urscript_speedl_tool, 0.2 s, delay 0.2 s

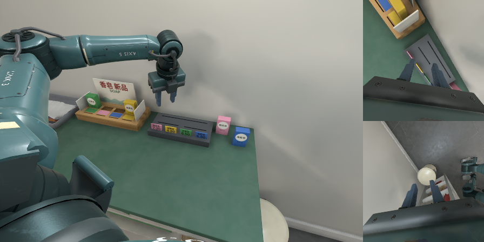R 457 302 98, 18 98 11, -60 20 -78, 32. L -58 333 511, -12 97 22, 88 0 47, 44. Base. Head 36 40. Camera 486, 0 64 77, 100 0 0

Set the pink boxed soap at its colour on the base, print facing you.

speedl(in_tool([0.000, 0.000, 0.000, 0.00, 0.00, 0.00]), a=5) # right
rq_move(180) # right
speedl(in_tool([-0.109, 0.116, -0.006, 0.03, -0.15, -0.62]), a=5) # left
rq_move(163) # left
set_base([0.000, 0.000, 0.00])
set_head([0.00, 0.00])
